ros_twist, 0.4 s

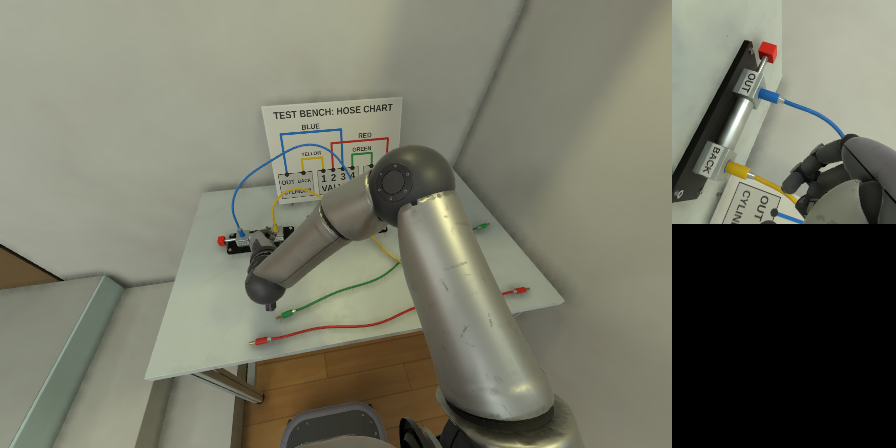R 520 77 104, 69 -46 -56, 62 78 12, 15, tips 14 20 91, 14 59 92, 6 37 63, -9 34 56. Base. Camera 129 -13 581, 66 -10 -74, -15 -99 0

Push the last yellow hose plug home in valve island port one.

twist: {linear: {x: -0.094, y: -0.145, z: 0.049}, angular: {x: 0.19, y: 0.11, z: -0.65}}
gripper: {position: 0.015}
thumb: {thumb_x: 0.000, thumb_y: 0.000, thumb_z: 0.000}
index: {index_x: 0.000, index_y: 0.000, index_z: 0.000}
middle: {middle_x: 0.000, middle_y: 0.000, middle_z: 0.000}
ring: {ring_x: 0.000, ring_y: 0.000, ring_z: 0.000}
cmd_vel: {linear: {x: 0.000, y: 0.000}, angular: {z: 0.000}}
